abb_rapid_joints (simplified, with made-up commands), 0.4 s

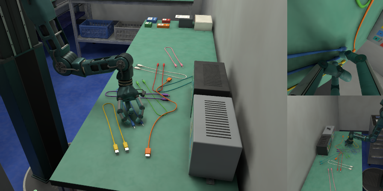R joints -11 8 96 -8 -100 60, 501 -31 859, 48 -58 -65, 42 -50 76, 32, tips 0 29 106, 19 11 152, -19 11 153. Torso joints 729. Base. Camera 868 -692 1488, -36 75 -56, 91 42 -1
MoveAbsJ [-11.3,8.3,96.5,-8.2,-100.4,59.5], v10, fine, tool0;
g_MoveTo 31.7;
Set_thumb [0.0,29.1,106.4];
Set_index [18.5,10.7,152.3];
Set_middle [-19.0,11.0,152.7];
Set_torso [728.8];
Set_base [0.0,0.0,0.0];

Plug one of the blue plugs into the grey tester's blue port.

g_MoveTo 6.1;
Set_thumb [0.0,29.0,106.4];
Set_index [5.1,3.1,150.2];
Set_middle [-5.0,2.9,150.1];
Set_base [0.1,0.0,0.0];
